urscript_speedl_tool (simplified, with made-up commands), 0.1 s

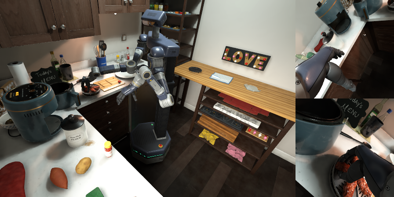R -533 757 1212, -9 99 -9, -87 -3 50, 29, tips 14 22 124, 24 64 125, 6 67 125, -10 42 56, -22 42 51. L -110 608 860, 0 100 0, 97 0 25, 96, tips 15 12 123, 21 -106 124, 4 -106 125, -13 -107 122, -28 -104 102. Base. Camera 818, 3 56 83, 100 -5 0

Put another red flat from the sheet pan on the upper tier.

right: speedl(in_tool([0.000, 0.000, 0.000, 0.00, 0.00, 0.00]), a=5)
right: rq_move(215)
right: set_thumb([-0.005, -0.040, 0.005])
right: set_index([0.005, 0.020, 0.005])
right: set_middle([0.000, 0.025, 0.005])
right: set_ring([0.000, 0.000, 0.000])
right: set_little([0.000, 0.000, 0.000])
left: speedl(in_tool([0.000, 0.000, 0.000, 0.00, 0.00, 0.00]), a=5)
left: rq_move(0)
left: set_thumb([0.000, 0.000, 0.000])
left: set_index([0.000, 0.000, 0.000])
left: set_middle([0.000, 0.000, 0.000])
left: set_ring([0.000, 0.000, 0.000])
left: set_little([0.000, 0.000, 0.000])
set_base([0.000, 0.000, 0.00])
